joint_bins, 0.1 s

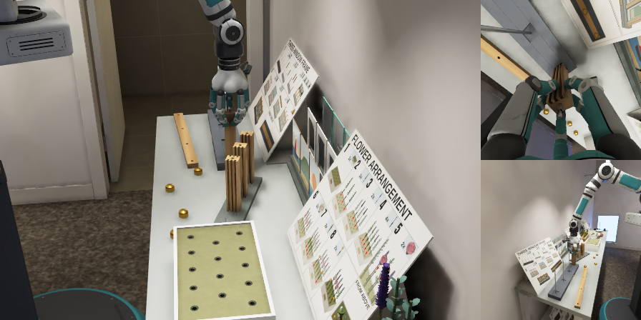R joints 8 56 99 -1 26 105, 574 -77 152, -1 0 -100, -39 -92 1, 28, tips 0 -19 147, 21 -5 150, 8 21 147, -14 20 150, -23 -7 150. Torso joints 882. Base. Camera -77 -1439 784, 40 80 -45, 89 -46 -2

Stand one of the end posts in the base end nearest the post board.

128 128 129 127 127 130 43 128 128 128 130 128 128 128 130 128 128 130 128 126 128 129 128 128 128 128
